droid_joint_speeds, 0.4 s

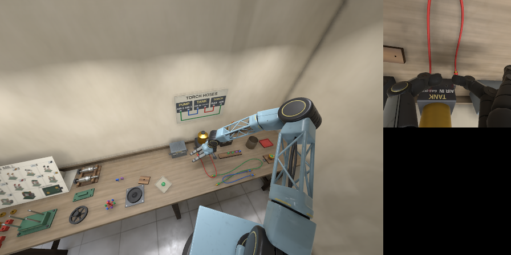R joints 15 66 47 112 -88 33 -34, 639 269 893, 12 17 -98, -56 82 7, 18, tips 0 -22 158, 30 125 157, 0 19 160, -30 125 156. Torso joints 675. Base. Head 15 45. Camera 17 225 1829, 68 19 -71, 27 -96 0

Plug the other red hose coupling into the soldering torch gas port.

[-0.16, 0.13, -0.04, -0.10, -0.31, -0.08, 0.26, 0.88, 0.000, 0.000, 0.000, 0.000, 0.000, 0.000, 0.000, 0.000, 0.000, 0.000, 0.000, 0.000, 0.004, 0.000, 0.000, 0.000, 0.00, 0.00]
